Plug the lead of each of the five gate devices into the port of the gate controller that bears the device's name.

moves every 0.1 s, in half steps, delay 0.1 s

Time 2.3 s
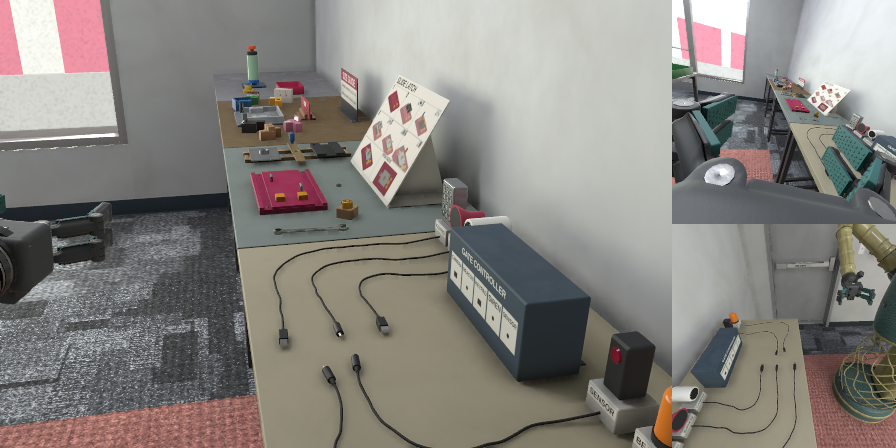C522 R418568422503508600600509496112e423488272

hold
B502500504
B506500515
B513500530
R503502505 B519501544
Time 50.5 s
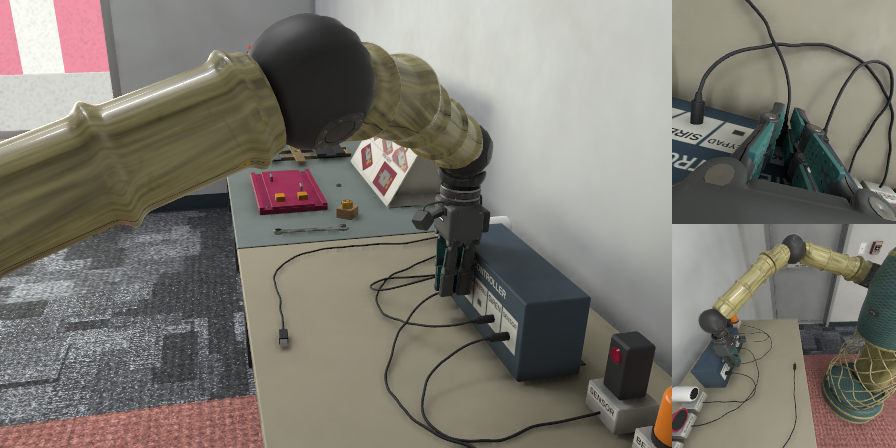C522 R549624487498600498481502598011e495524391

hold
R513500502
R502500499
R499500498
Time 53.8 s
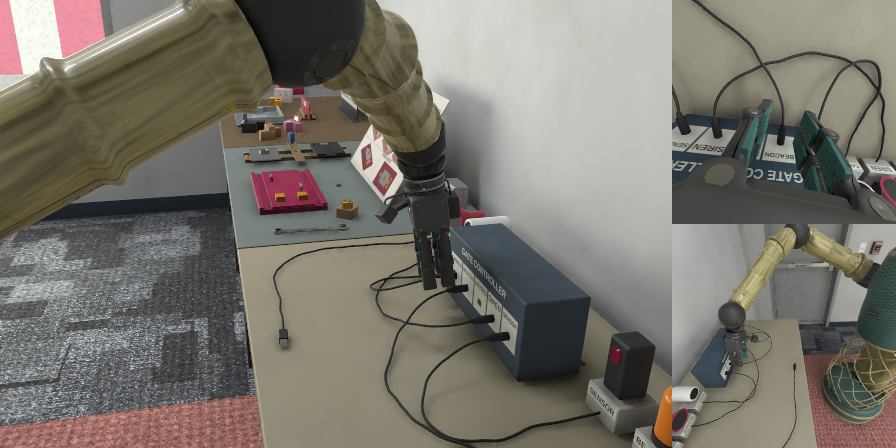C522 R540617486519598502500498600038e490506383

R451488493512528478500e444424520
R446492493515528479500e437428527
R443492491516528481500e428430535
R440494490517530485500
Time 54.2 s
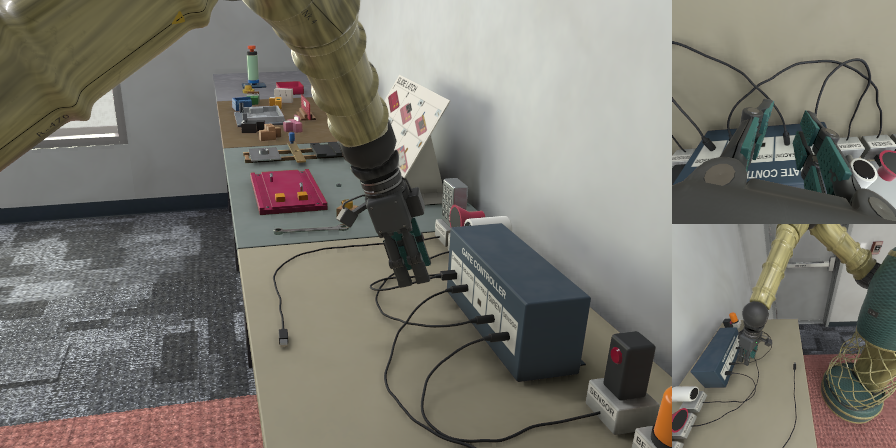C522 R530614484536593506519486597038e478489388

R435496490519530489500
R433500490521532492500e414444548
R429502487521532496500e420454542
R428506486522532501500e428462535
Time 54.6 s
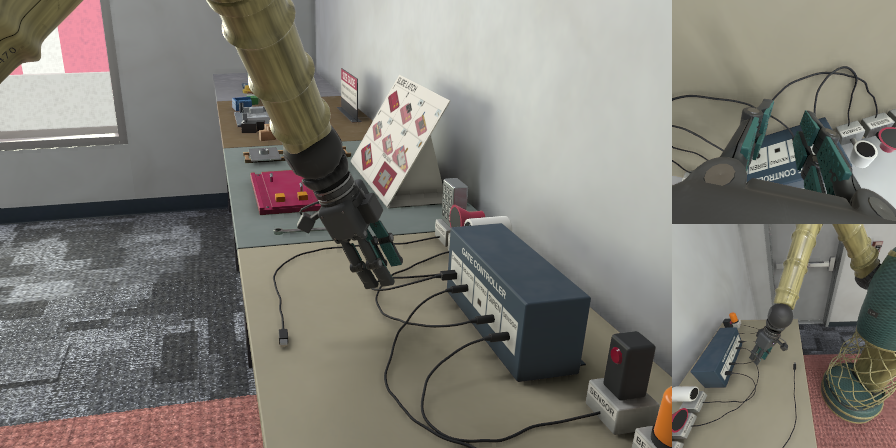C522 R517613481547588510538470588038e460476397

R431508486520532506500
R430508489518532510500
R433510490516532514500
R437512489514532519500e499492487
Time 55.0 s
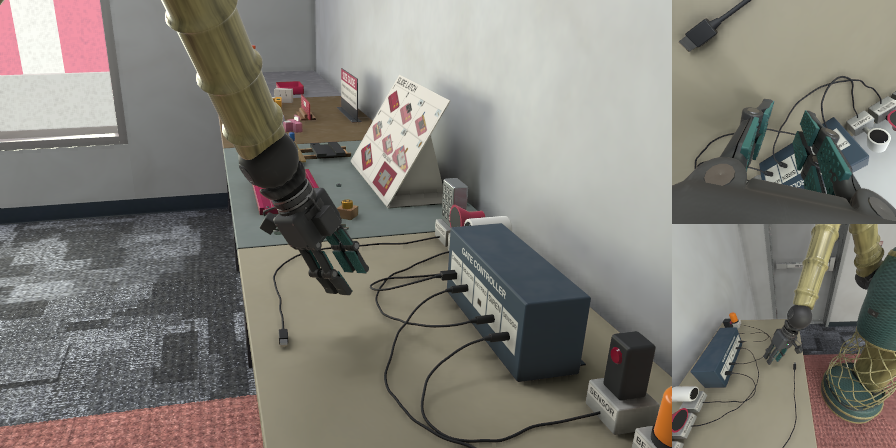C522 R502615478547588512558459571038e445468404

R444512490511530522500e525500473
R450516488509530523500e534504472
R455516492507530526500e523506484
R459516495504528526500e513506494
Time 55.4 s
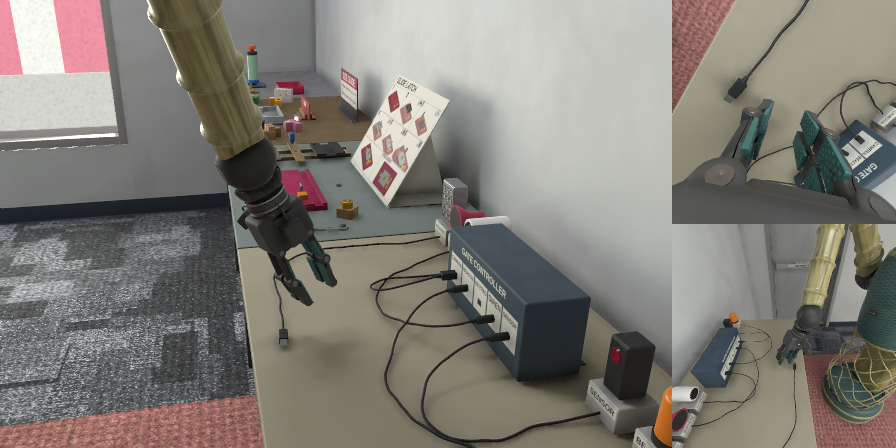C522 R489617476537592511578463551038e446467401

R465516496502528527500e515508498
R471518494500528526500e520512497
R478518495498528527500e523518500
R481520495496528528500e524522504
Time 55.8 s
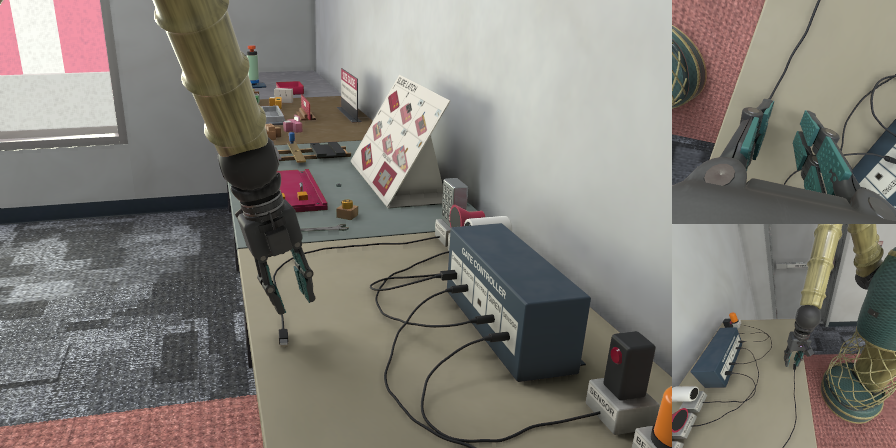C522 R481621474520598506592479532038e449469401

R487518498494526525500e521520508
R492516498494522520500e516520511
R496510500497514514500e510514508
R497504499
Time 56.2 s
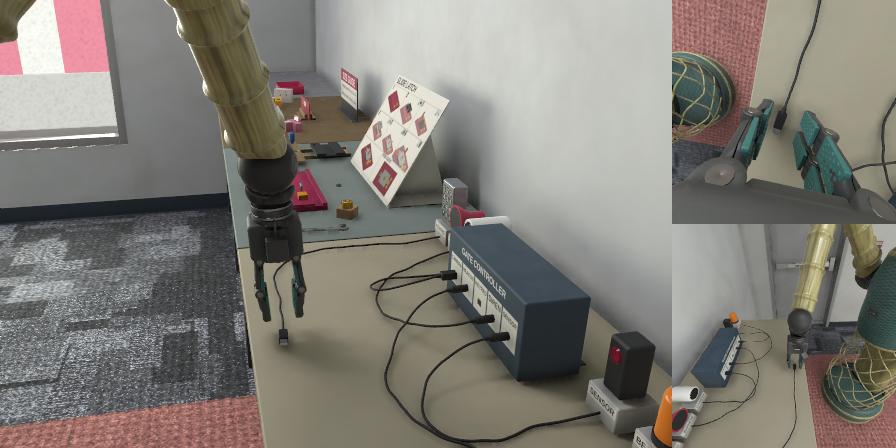C522 R478625474503600500599497514038e453473402

hold
R500500500500500500500
hold
R501508502498500501493
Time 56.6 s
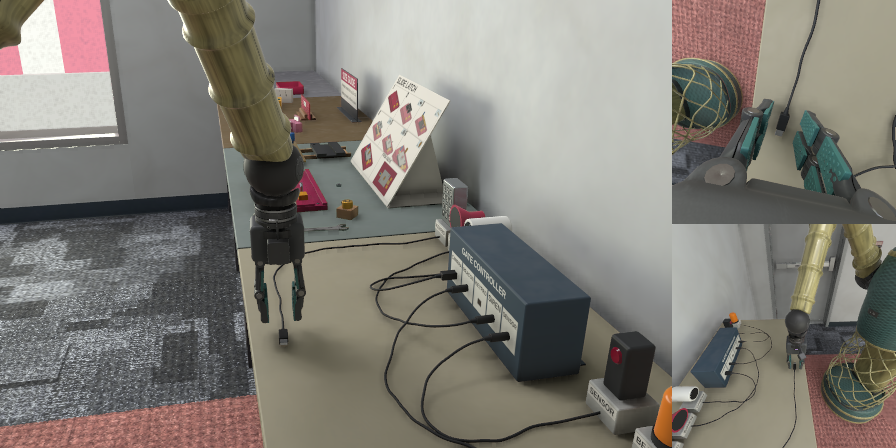C522 R478626474500600500599500511038e453474402

R502524503
R504538502
R503540501
R500532500
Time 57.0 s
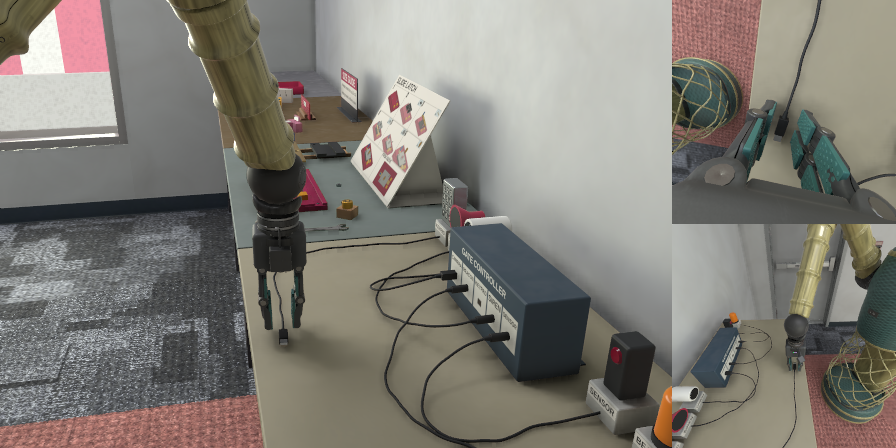C522 R479630474500600499599500511031e454477405

R499520498
R500510500
hold
R498500501500502500500
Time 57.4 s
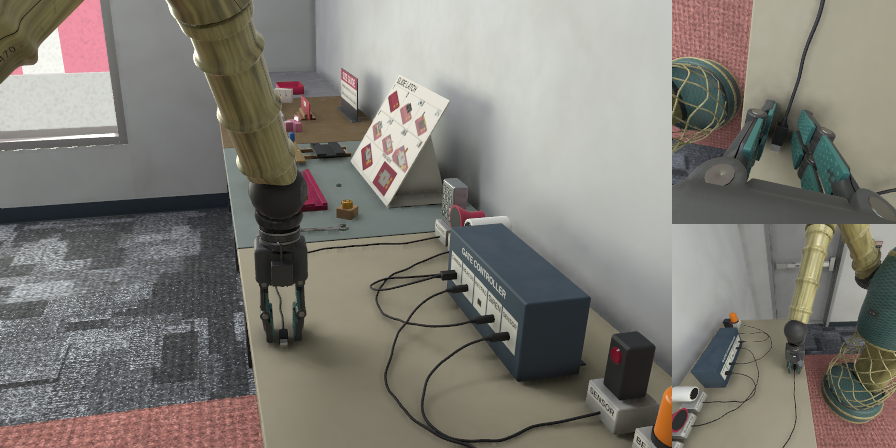C522 R479635474500600499599500511031e455480408

R498500501500502500469
R500500500
hold
hold
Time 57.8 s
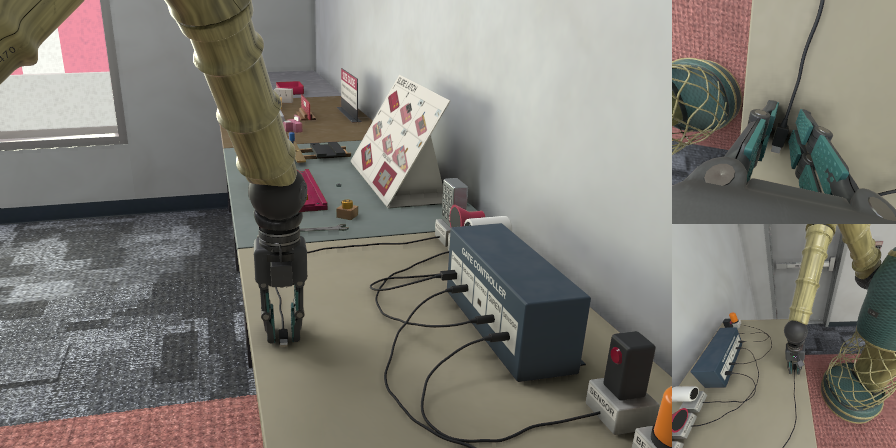C522 R479635474500600499599500510017e455480408

hold
hold
Re511502491
Re525508480
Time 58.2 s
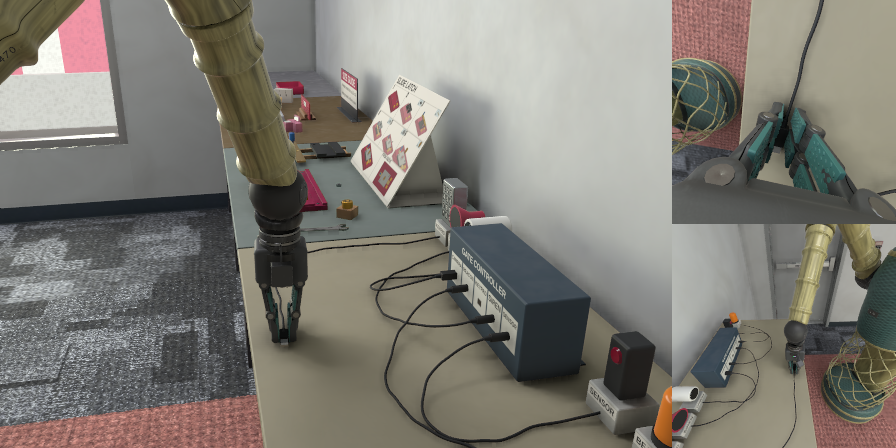C522 R479635474500600499599500510014e455480408

Re536512471
Re543516467
Re545516466
R500490500501498497500e524504474
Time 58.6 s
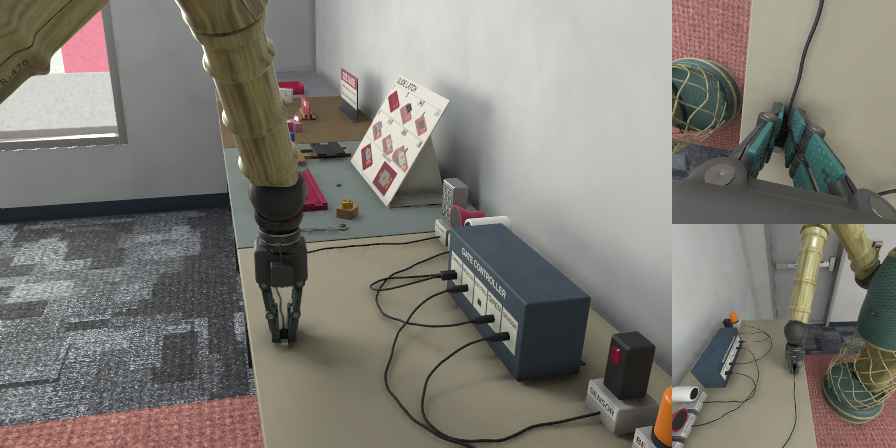C522 R479636474500600499599500510014e462482403

R503470501503492493500e489478486
R507456500504486488500e464458494
R509456499505478481500e448452504
R515462498503474475500e437452513
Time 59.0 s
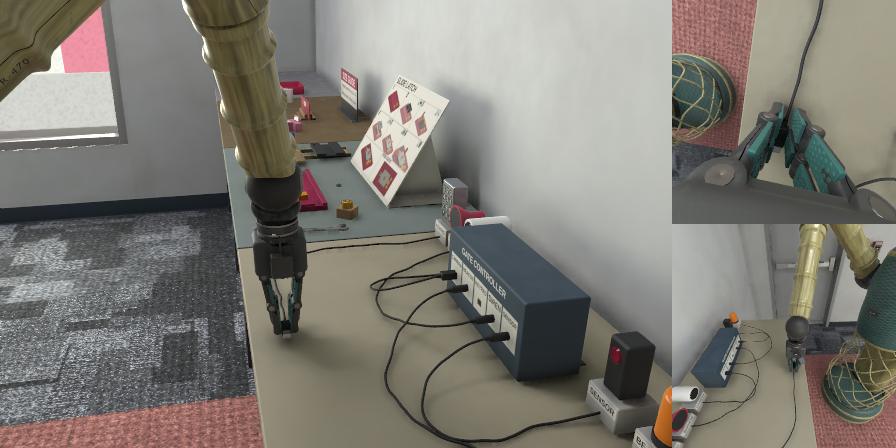C522 R480630474505600501599495516014e462479399

R521468499502472473500
R525468499502472473500
R529472498500472474500
R531474497498470473500
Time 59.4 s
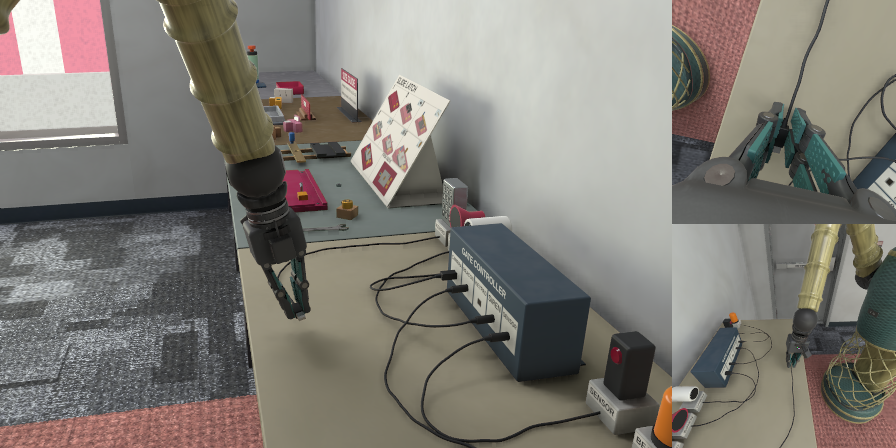C522 R484623474523597506591477535014e448469403

R536478497494470475500e448484522
R541480498493470476500e480494505
R546484495491470477500e494498501
R551488495487470480500e501502502
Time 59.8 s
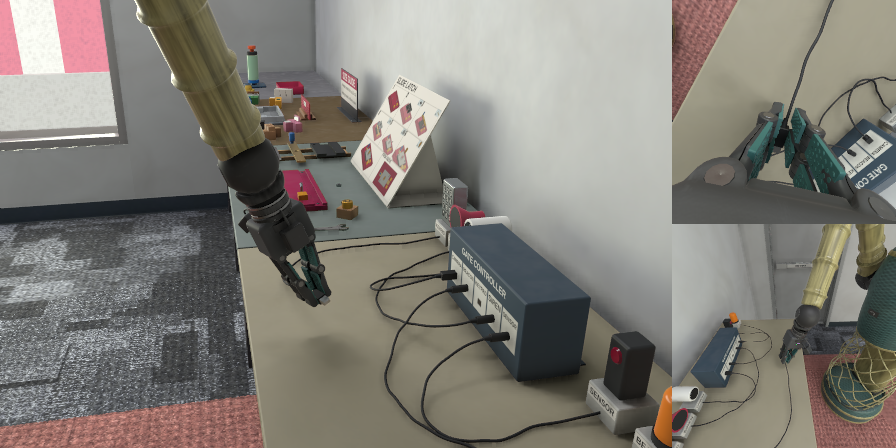C522 R492618474538592510575463555014e438466406

R552490496484470482500e508506502
R555492497482470485500e523510495
R561496496482468490500e541514482
R561500493481468495500
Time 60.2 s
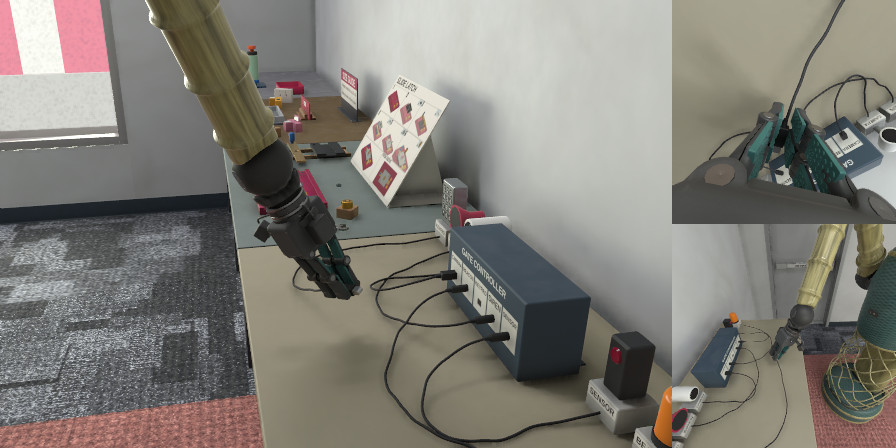C522 R503615473547588510555462574014e441467405

R561502496479468501500
R559504497478470506500
R557506498479470508500e585540448
R556508499481468511500e586546445
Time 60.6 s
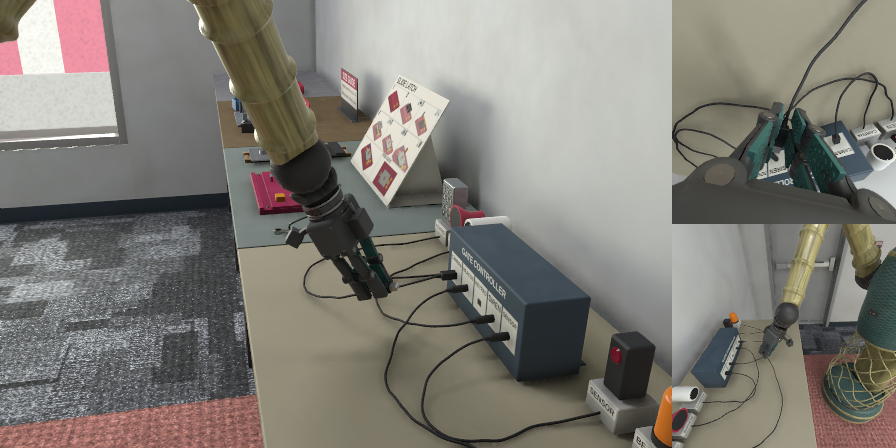C522 R516616472545589507535475590014e458473396

R551508499483470515500
R548508499485470518500
R548510499488470522500
R547510500489472523500
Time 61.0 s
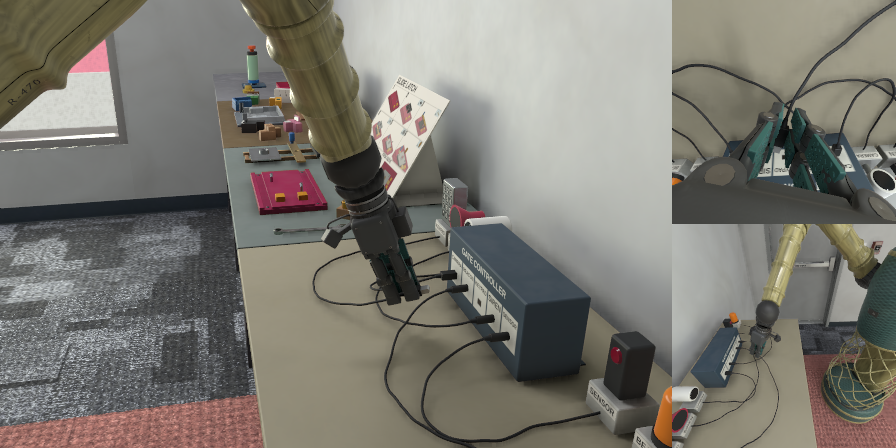C522 R527618472533594504516491598014e476485384

R543512502490472525500
R542512503491472524500
R540512504494472525500e553584475
R538512505496474524500
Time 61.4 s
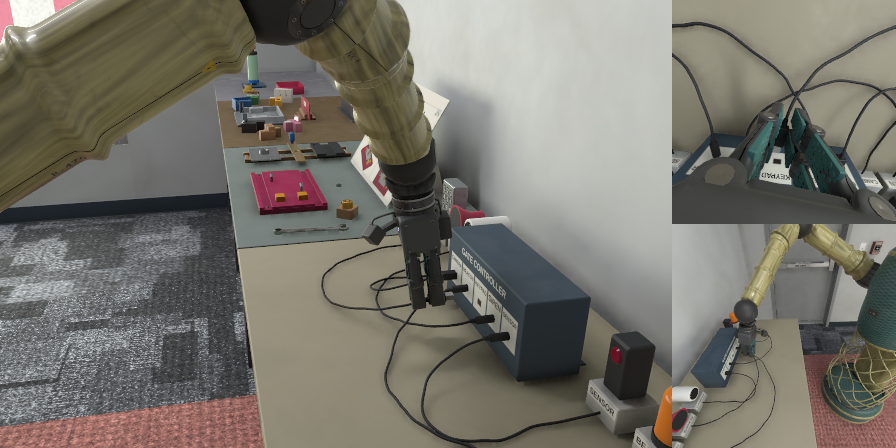C522 R537621472514599501496500600014e491501375

R535514504497480518500
R528510504499488510500
R512504504
hold
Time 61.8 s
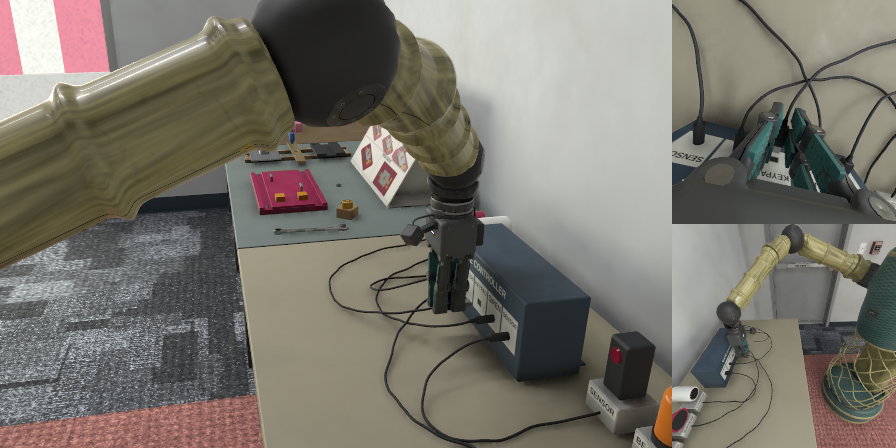C522 R545623473500600499481501598014e498515374

hold
hold
R508500502
R515500505498500501500
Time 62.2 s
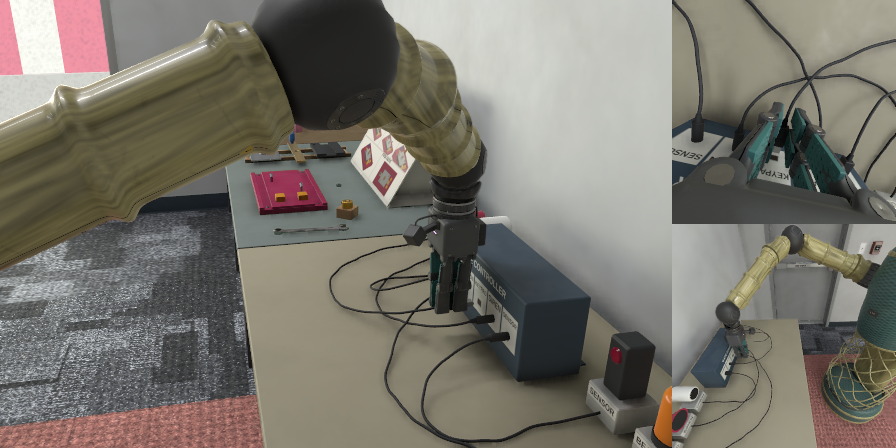C522 R545623473501600500481501598014e498515374

R518500506
R517500504
R520500502
R524500504
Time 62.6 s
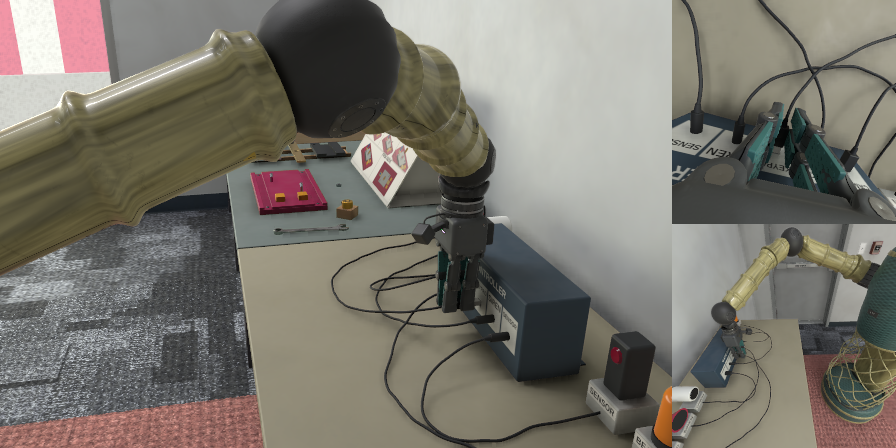C522 R548624474500600499480501598014e498517376

R529498506
R532498506
R531500505
hold
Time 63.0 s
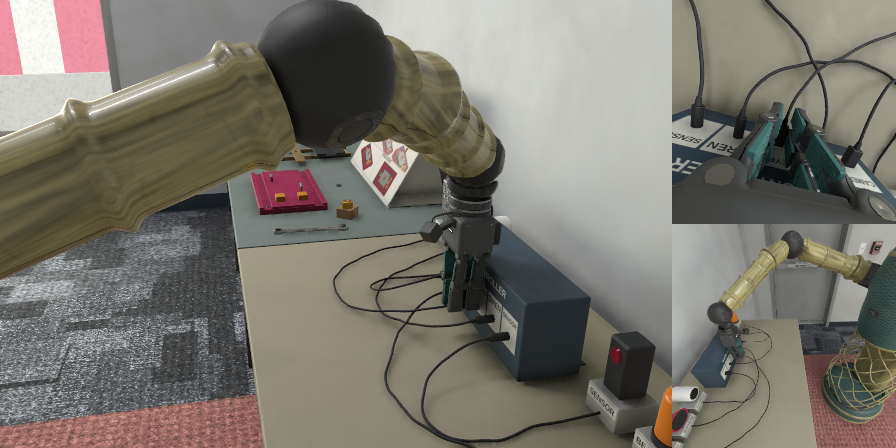C522 R550623474497600498481502598014e498520378

R525500503
hold
R524500504
R526500505
R531500505
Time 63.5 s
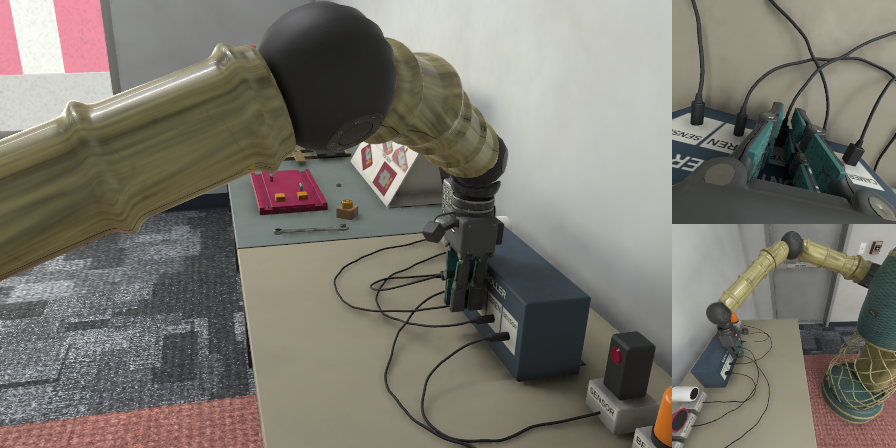C522 R551624475498600498481502598014e498521378

hold
hold
R513500502e501492490
R497500499e500484484
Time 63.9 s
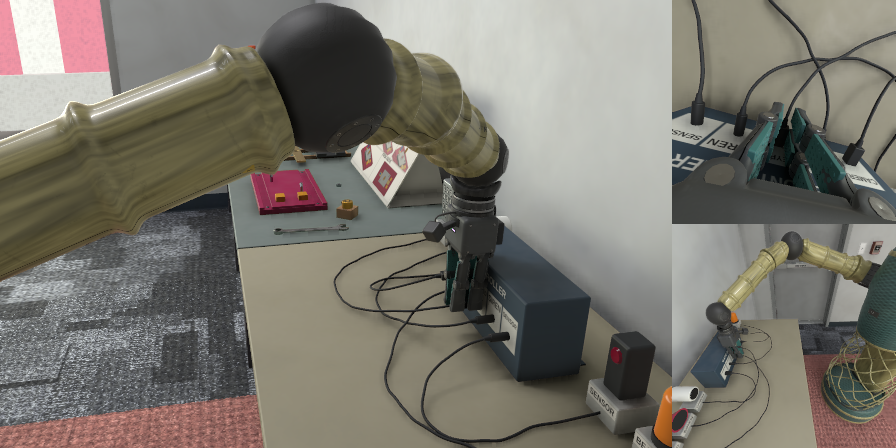C522 R551624475497600498481502598014e498521379

R494498499
R494498499
hold
hold
R496498500500500500524
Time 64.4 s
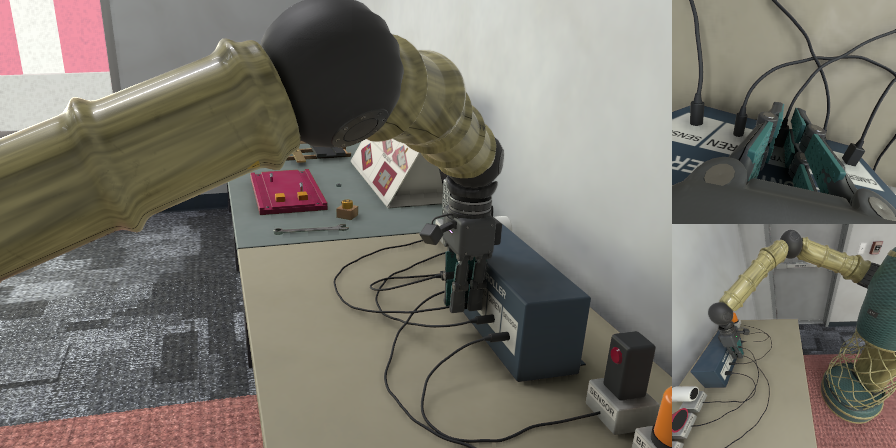C522 R551624474500600499481501598014e499519377

hold
hold
hold
R494490499503500498500
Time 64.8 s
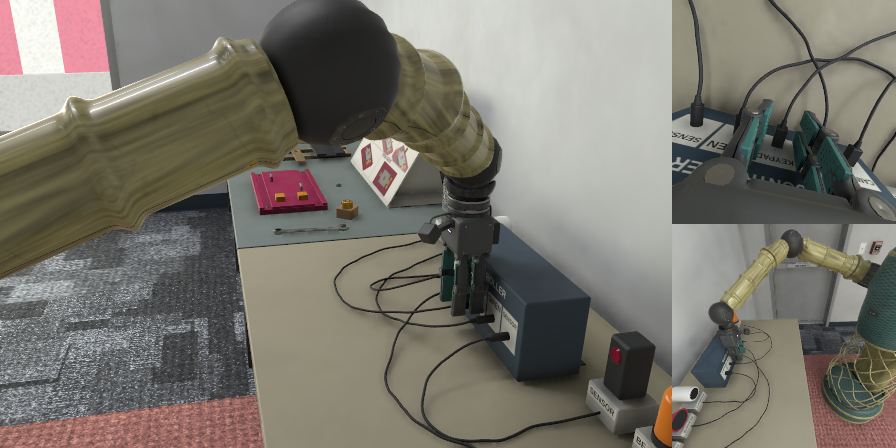C522 R550624474500600499481501598038e498519377

R486474497507500493500
R476458496512502485500
R469456495516502481500
R462458495520500476540e477424451
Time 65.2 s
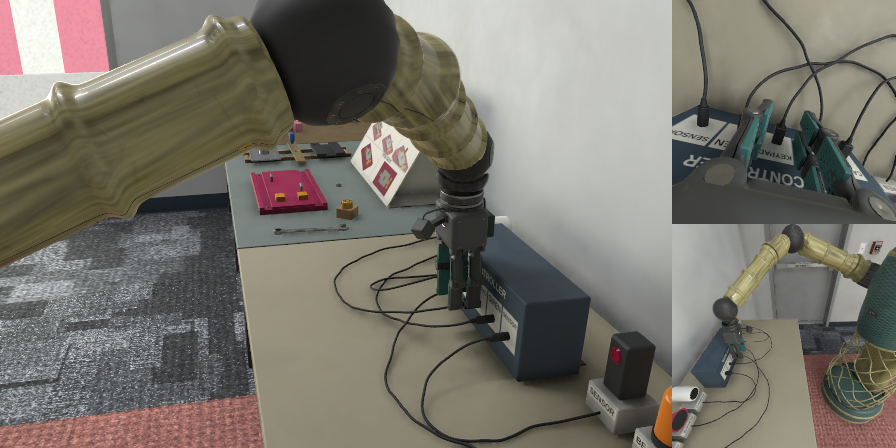C522 R548619474506600504481497598038e497512372

R455462492520500476540e471422452
R448466492520500476540
R441470492520500476540
R442476493520498479540
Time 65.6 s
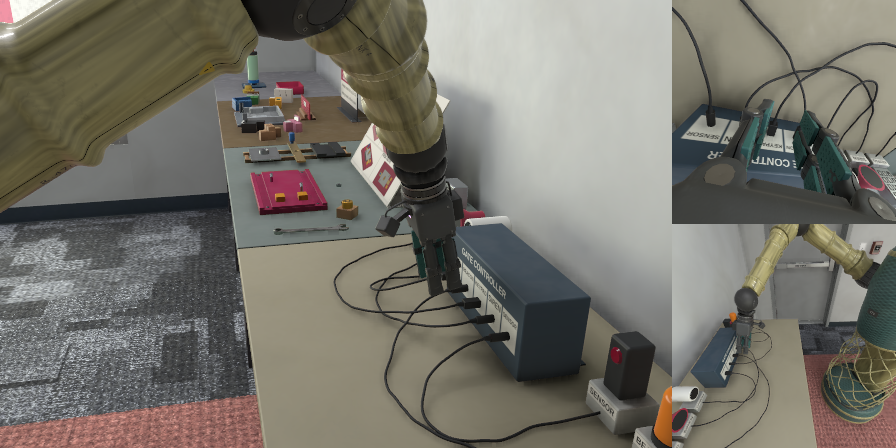C522 R539611472524595519480486597038e490494364

R449482494516498483540e442428509
R465490493510500489540e456450513
R483498496504500495536e479478508
hold
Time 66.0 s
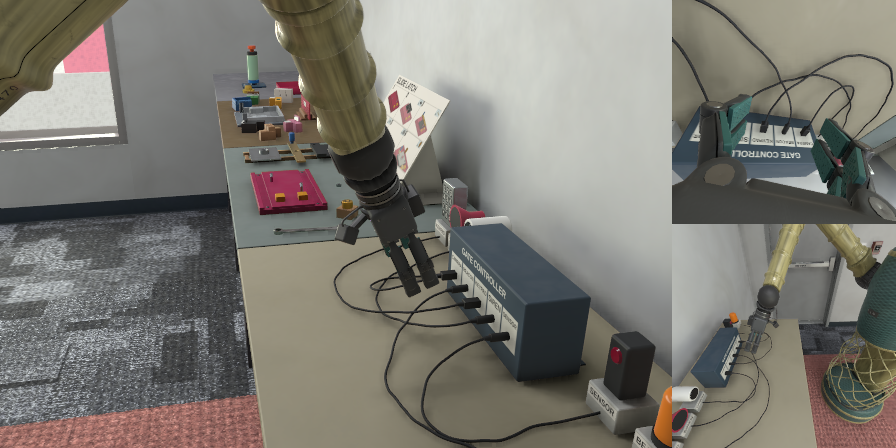C522 R528607471536588531476477594092e478478365

hold
hold
R500498500
hold
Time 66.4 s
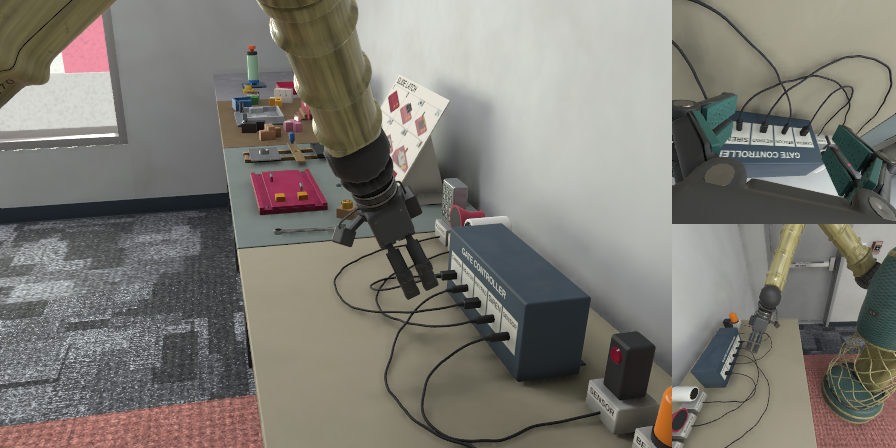C522 R528607470536588531476477594112e477478365

hold
hold
hold
hold
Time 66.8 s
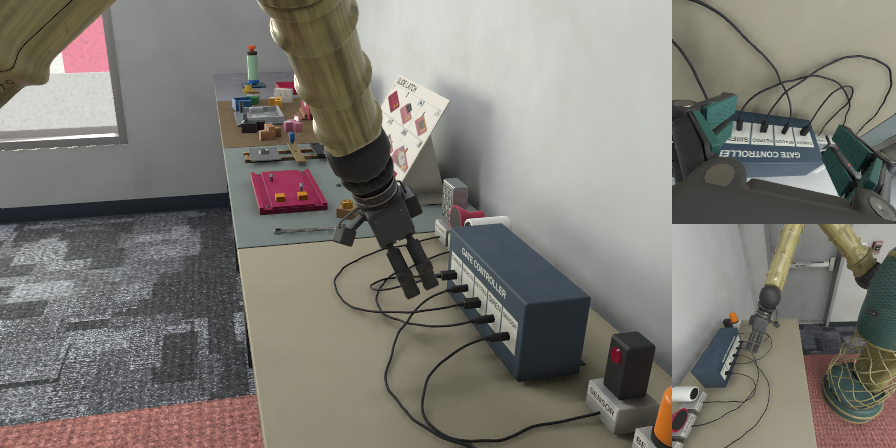C522 R528607470536588531476477594112e477478365

hold
hold
hold
hold
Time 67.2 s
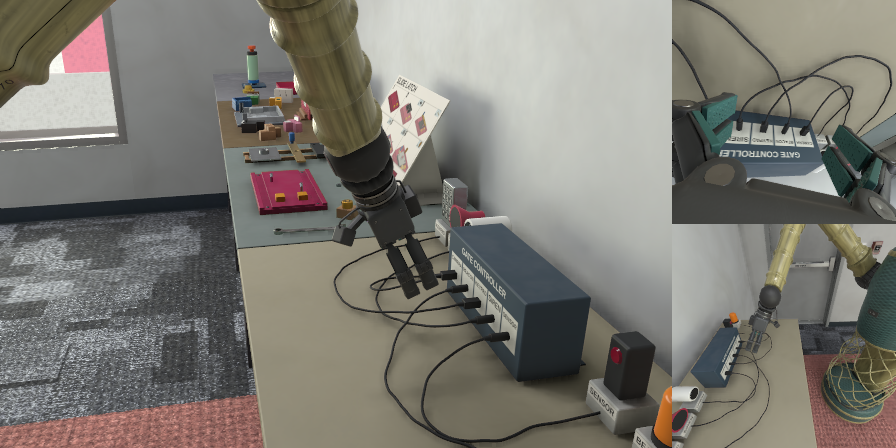C522 R528607470536588531476477594112e477478365

done
